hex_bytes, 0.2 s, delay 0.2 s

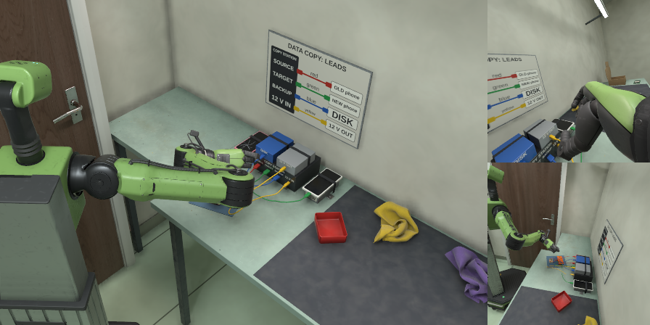R 26 1095 1322, 58 55 61, 81 -36 -45, 32, tips 16 15 108, 16 79 109, 7 44 74, -10 40 66. Base. Camera 1305, 1 65 76, 100 -1 0

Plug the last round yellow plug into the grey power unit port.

done
